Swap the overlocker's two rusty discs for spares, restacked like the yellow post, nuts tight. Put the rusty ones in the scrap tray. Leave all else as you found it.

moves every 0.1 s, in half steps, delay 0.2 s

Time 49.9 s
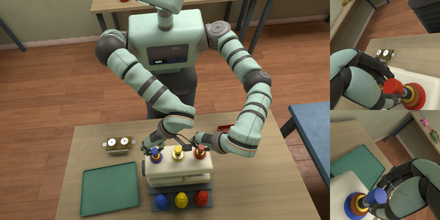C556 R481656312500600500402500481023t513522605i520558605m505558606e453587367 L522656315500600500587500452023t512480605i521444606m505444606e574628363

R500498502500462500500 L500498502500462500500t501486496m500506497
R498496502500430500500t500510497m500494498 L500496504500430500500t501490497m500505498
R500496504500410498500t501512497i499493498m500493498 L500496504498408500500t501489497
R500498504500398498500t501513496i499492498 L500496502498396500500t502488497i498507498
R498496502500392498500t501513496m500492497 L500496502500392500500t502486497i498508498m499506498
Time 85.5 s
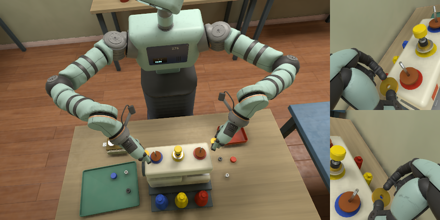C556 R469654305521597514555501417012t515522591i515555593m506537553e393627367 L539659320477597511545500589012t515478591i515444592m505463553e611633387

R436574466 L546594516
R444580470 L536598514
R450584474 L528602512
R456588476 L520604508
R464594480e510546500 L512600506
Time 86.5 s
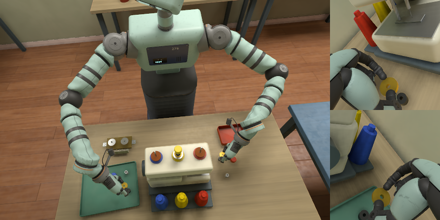C556 R445701291521597515555501417012t515522591i515555593m506537553e391650370 L553710324478597512545500589012t515478591i515444592m505463553e616656400

R500546502 L500528502
R500538502 L500520502
R500526502 L500510502
R500516504
R500508504
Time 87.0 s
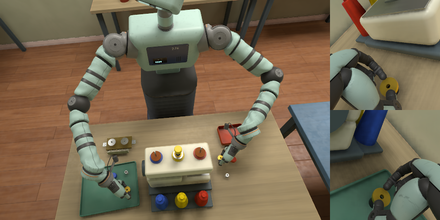C556 R445716291521597514555500416012t515522591i515555593m506537553e396659371 L553720325478597512545500589012t515478591i515444592m505463553e613662400

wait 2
R500496502
hold
Rt500505498i501494497 Lt500495499i500506498
Rt499500500i500499500 Lt500501500i500501500
Rt500499500i500501500 L498498502500498500500i500499500
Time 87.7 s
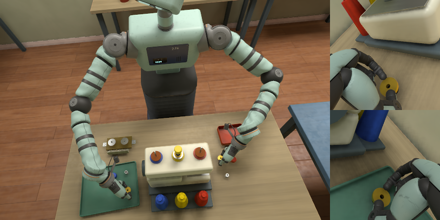C556 R445718291521597514555500416012t515522591i515555593m506537553e397661371 L553720325478597512545500589012t515478591i515444592m505463553e613663401

Rt500498500i500502500 Lt500502500i500498500
Rt500497500i500503500 L500496502t500503500i500496500
R500496502500498500500t499493500i499508499m500499503 Lt499506500i499493499m500501504
Rt499496499i499506499m500500505 Lt499504499m500500505
Rm500500505 Lm500500505
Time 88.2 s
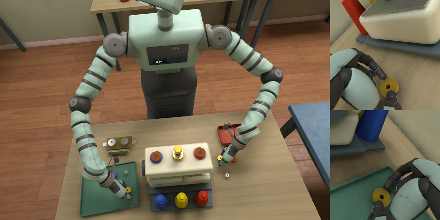C556 R445718291521597514555500417015t515519591i515557593m506537553e397661371 L553720324478597511544500590016t514481591i515442592m505463553e613663401

R500492504m500500505 L500490502m500500505
R500480504500502500500m500500504 L500480502m500500504
R500466502m500500503 L498466502500502500500
R500452502m500500502 L498452504m500500502
R500450502 L500452502
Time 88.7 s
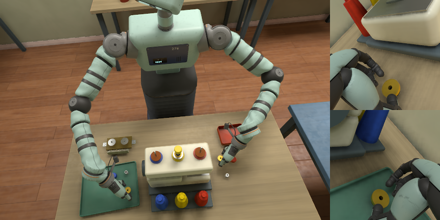C556 R445716291521597514555501416021t514516590i514563592m506537561e396659371 L553717324477597512544500590022t514484590i514437591m505463561e614661400

R500458502 L500460502
R500472502 L500472502
hold
hold
hold
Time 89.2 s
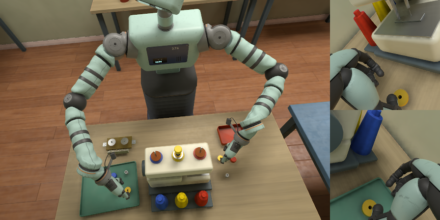C556 R445706291521597514555501416021t514516590i514563592m506537562e393655370 L553708325478597512545500589021t514484590i514437591m505463562e616656400

Lt500500502i500499502
L500496502t500504507i500494508m499499509
Lt500513513i501484513m499489528
Lt502522512i503478511m499465540
Lt500522507i506482505m501454534
Lt499514501i503491500m501457516
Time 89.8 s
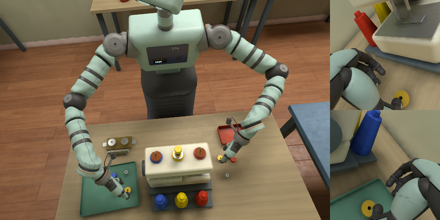C556 R445706291521597514555501416021t514516590i514563592m506537562e393655370 L553707324478597512545500589045t514496602i514421604m504455589e616656400

Lt498507499i504497500m501475503
Lm501488499
hold
Lm500498500
Rt500500501i500501501m500500501
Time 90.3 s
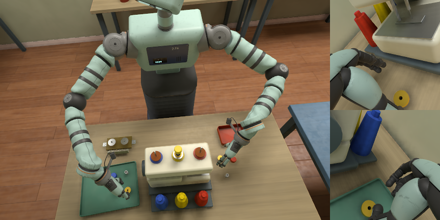C556 R445706291521597514555501416021t514516590i514563592m506537562e393655370 L553707324478597512545500589081t513511603i520411604m506410605e616656400

Rt500496507i500506508m499500510
Rt500487513i501516513m498510528
Rt502478512i503522511m499535540
Rt500478507i505518505m500547534
Rt499486501i505508500m501543516
Ri504504499m502526502
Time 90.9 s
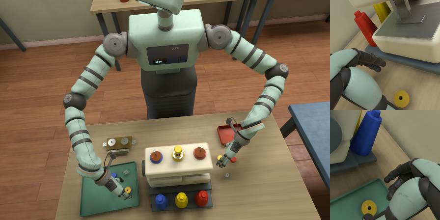C556 R445706291521597514555501416065t515496604i516586605m504563603e393655370 L553707324478597512545500589081t513511603i520411604m505410605e616656400

Rt499498499
hold
Rm500502500
hold
hold
hold
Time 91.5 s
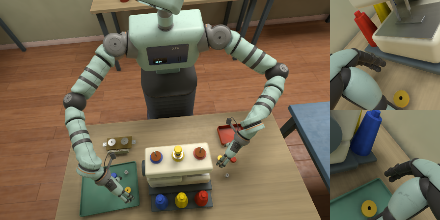C556 R445706291521597514555501416080t513490603i520590604m505590605e393655370 L553707324478597512545500589081t513511603i520411604m505410605e616656400

hold
R498482510498500502500t500509501i500492501m500496500 L500478502498500498500t500492501i500508501m500504500
R492466520t500515501i500487501m500490500e478476510 L498454502496500496500t500486501i500513501m500510500
R482458544496500504500t500517501i500485501m500488500 L496426502496500494500t500484501i500515501m500511500
R472458568494500506500t500513500i500488500m500488500 L490404502496500492500t500487500i500512500m500511500
R464468584494500508500t500506500i500495500m500488500 L484394500496500490500t500494500i500505500m500512500
R460478592496500508500t500504500i500495500m500495500 L478392496496500490500t500495500i500505500m500510500
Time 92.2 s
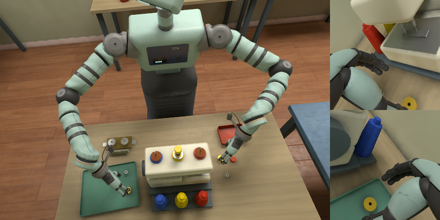C556 R442700297518598511555500416061t513504604i520576605m505580605e387650374 L552696324481598509545500589062t513497604i520425605m505420605e617651399

R460486594496498508500m500495500 L472394494496500492500t500493500m500501500
R462492594496498508500t500504500i500498500m500499500 L466396490496500492500t500498500i500502500m500501500
R462498594496500508500t500509500i500497500m500497500 L454402488496500490500t500497500i500501500m500502500
R460504594496500508500t500501500i500499500m500499500 L442408486494500490500t500501500
R460510594496500510500t500498500m500498500 L428420480494500490500t500501500
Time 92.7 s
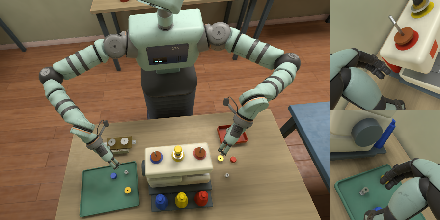C556 R430696324509599505555499416045t513512604i520569605m505571605e367636397 L543665321491599505545500589047t513489604i520431605m505429606e613633389

R462518592496500510500 L420438476496500492500
R466528582498500508500 L426468478496500492500
R472536568498498506500 L440496484494500494500
R484536544498498504500 L466520492
R496530520498500504500 L490536498498500500500
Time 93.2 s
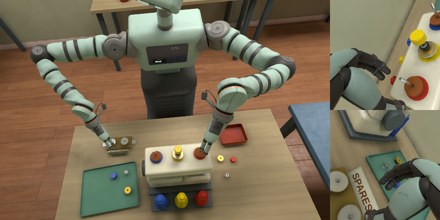C556 R420701345502600501555500416045t513511604i520568605m505569605e362624411 L526652316499600501545499589046t513490604i520431605m505431606e599626376

R502516508 L502544500
L504544502
L502540504
L500536504
L500526502
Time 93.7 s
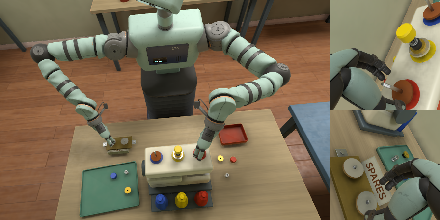C556 R419707349500600500555500416045t513510604i520568605m505569605e362625414 L523663315500600500545500589046t513490604i520431605m505431606e596631373

L502516502
hold
hold
hold
hold
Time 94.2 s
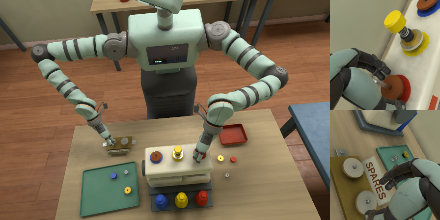C556 R419707349500600500555500416045t513510604i520568605m505569605e362625414 L522669315500600500545500589046t513490604i520431605m505431606e596635374

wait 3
R500508502
R500520502
R500526502 L502496502
R500528504
R500522504
R502512502500500500500
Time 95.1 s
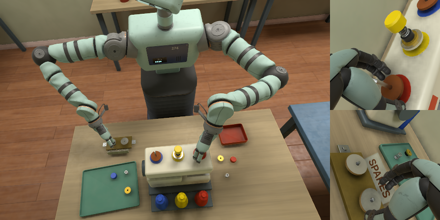C556 R418712349500600500555500416045t513510604i520568605m505569605e361630413 L523668315500600500545500589046t513490604i520431605m505431606e596635374

R502504502
hold
hold
Lt500497500i500503500m500503500
L502498504t500495500i500505500m500505500
Li500505500m500505500
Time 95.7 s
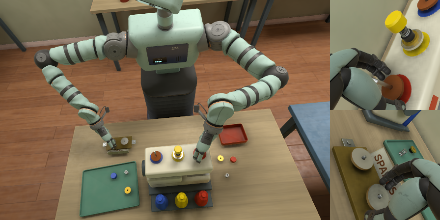C556 R418715349500600500555500416045t513510604i520568605m505569605e361632413 L523668315500600500545500589046t513490604i520431605m505431606e597635374

Lt500496500i500505500m500505500
Lt500496500i500505500m500506500
Lt500496500i500501500m500506500
Lt500499500m500501500
Lt500497500i499503500m500502499
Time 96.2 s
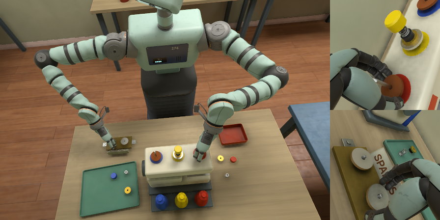C556 R418715349500600500555500416045t513510604i520568605m505569605e361632413 L523669315500600500545500589034t513484605i520437606m505438606e597635374

Lt500492499i499505499m500504498
Lt500494499i500504499m500504498
Lt500494499i500504499
Lt500494499m500504499
hold
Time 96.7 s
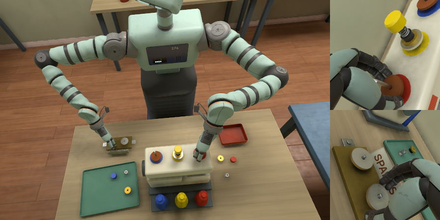C556 R418715349500600500555500416045t513510604i520568605m505569605e361632413 L523669315500600500545500589033t513483605i520438605m505439605e597635374

Lt500493498
Lt500493499
Li499504500
hold
Lt500492499m500505499
L504496502i499505499
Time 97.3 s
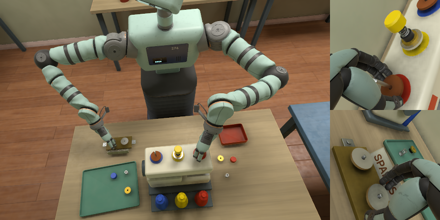C556 R418715349500600500555500416045t513510604i520568605m505569605e361632413 L523669315500600500545500589032t513483604i520438606m505439605e597635374

L504488502
L502478502
L502466504t500491498i500506499m500506498
L502456504
L504454502
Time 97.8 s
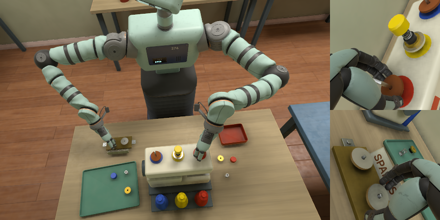C556 R418715349500600500555500416045t513510604i520568605m505569605e361632413 L523665315500600500545500589032t513483605i520438605m505439605e597633374

L504452502
L504450504500502500500
L508450508500506500500
L522462522500510500500
L536480536500512500500
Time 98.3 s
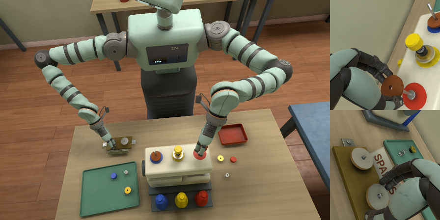C556 R418715349500600500555500416045t513510604i520568605m505569605e361632413 L523652315500600500547500588032t513483604i521439605m505439605e596626374

L554506550500516500500
L566526562500522500500
L570542566500524500500
L570554566502524500500
L566560562502526500500
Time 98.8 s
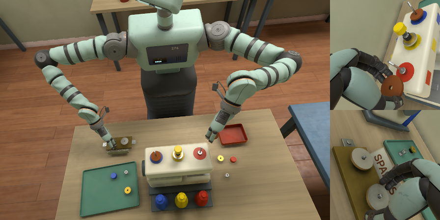C556 R418715349500600500555500416045t513510604i520568605m505569605e361632413 L538656329500600499561501579032t513483604i521439605m505439605e612628388

L562564560502526500500
L560566558502524500500
L560570556502524500500
L558574554500524498500
L554576552500524498500
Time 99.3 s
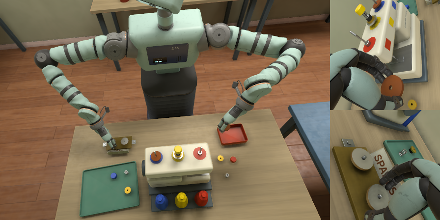C556 R418715349500600500555500416045t513510604i520568605m505569605e361632413 L555674345499600500578500562032t513483604i521439605m505439605e625632411

L548578548502524500500
L544582542502524500500
L538586536500524498500
L530584528500522498500
L518566518500516500500
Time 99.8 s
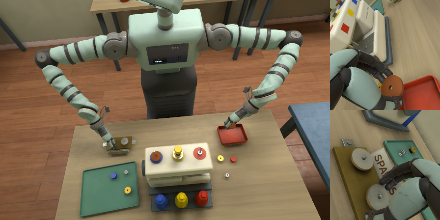C556 R418715349500600500555500416045t513510604i520568605m505569605e361632413 L568697357500600500590500543032t513483604i521439605m505439605e628635424

L506544508500510500500
L500520504500506498500
hold
L500496502
hold
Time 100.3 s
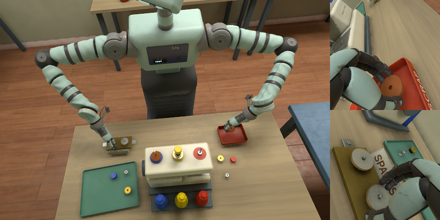C556 R418715349500600500555500416045t513510604i520568605m505569605e361632413 L570709359500600500594500535032t513483604i521439605m505439605e628642425

L500500502
L498510502
L498524504
L498532504t501490498i498505499m500504499
L500532504
L500526502
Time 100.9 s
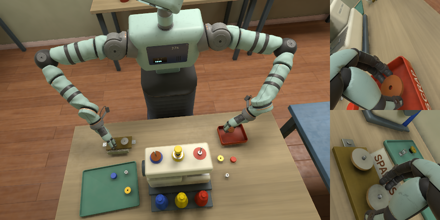C556 R418715349500600500555500416045t513510604i520568605m505569605e361632413 L570713360500600500594500535032t513483604i521439605m505439605e627646424

L500518502
L500508502
hold
hold
hold
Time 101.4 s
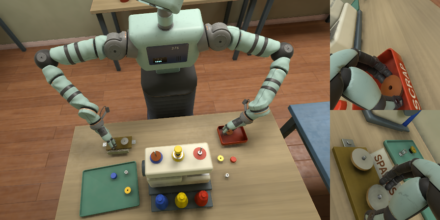C556 R418715349500600500555500416045t513510604i520568605m505569605e361632413 L570719360500600500594500535032t513483604i519439605m505439605e627649424

hold
L498496502
L498496500
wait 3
Lt500495499i500502499m500502499
L500498502498498500500t500501500i500501500m500501500
Li500499500m500499500
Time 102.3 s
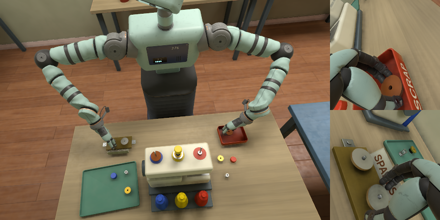C556 R418715349500600500555500416045t513510604i520568605m505569605e361632413 L570718360500600500594500535032t513483604i520439605m505439605e627649424

L500496502500500500500t500501500i500498500m500498500
Lt500501500i500497500m500497500
Lt500503500i500497500m500497500
Lt500505500i500495500m500494500
L500494502
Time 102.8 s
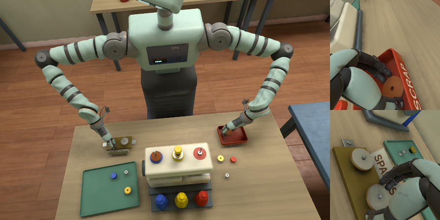C556 R418715349500600500555500416045t513510604i520568605m505569605e361632413 L570718360500600500594500535038t513486604i520435605m505436605e627649424

L500482502
L500464502
L498446502
L494430500500496500500
L482416492500490500500
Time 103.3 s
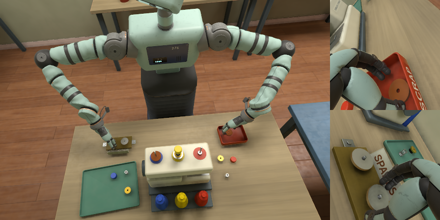C556 R418715349500600500555500416045t513510604i520568605m505569605e361632413 L569711360500600500594500535046t513490604i520432605m505431605e628644425

L466408482500486500500
L450410474500484502500
L440416470500482502500
L434420468500482500500
L432422466500482500500
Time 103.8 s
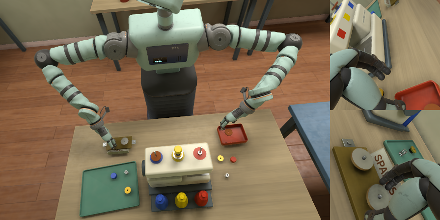C556 R418715349500600500555500416045t513510604i520568605m505569605e361632413 L559688354500600500588500548046t513490604i520432605m505431605e627635418

L428426464500482502500
L426430464500482502500
L424434462500482502500
L422436460498482502500
L420438462498482502500
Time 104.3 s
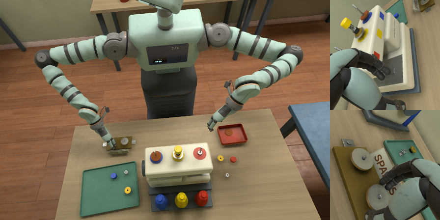C556 R418715349500600500555500416045t513510604i520568605m505569605e361632413 L539669343501600500579499562046t513490604i520432605m505431605e618634397

L420440460500482500500
L420444460500482500500
L418446458498482502500
L416450458498482502500
L414454456498482502500
